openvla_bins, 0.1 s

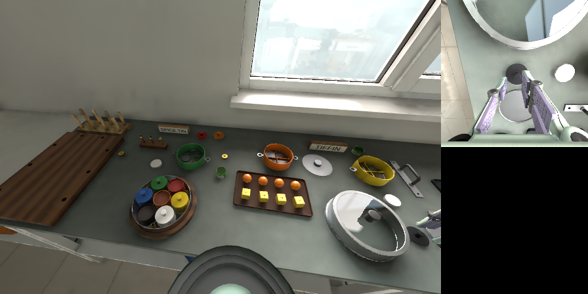R 601 236 457, 0 71 70, 14 -70 70, 28. Base. Camera 553, 0 -71 -70

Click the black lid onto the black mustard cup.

128 132 135 128 128 128 60 128 128 128
